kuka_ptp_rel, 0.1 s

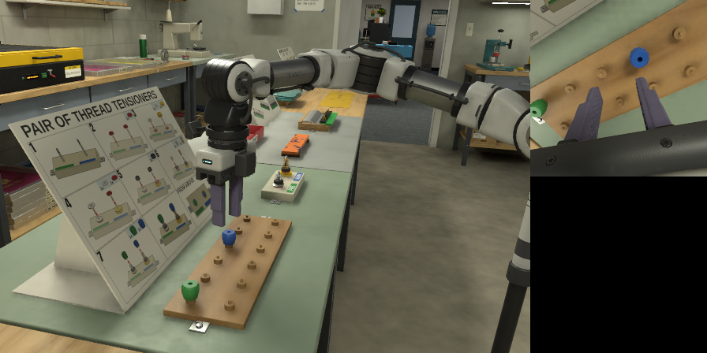R joints 46 102 -91 91 -78 88 -103, 790 0 91, 0 0 -100, -54 -84 0, 39. Torso joints 563. Camera 781 711 399, -7 -94 -32, -100 7 3

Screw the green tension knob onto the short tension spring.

PTP_REL {A1 -3.60, A2 -0.25, A3 -0.47, A4 -2.50, A5 -0.17, A6 0.03, A7 1.06}
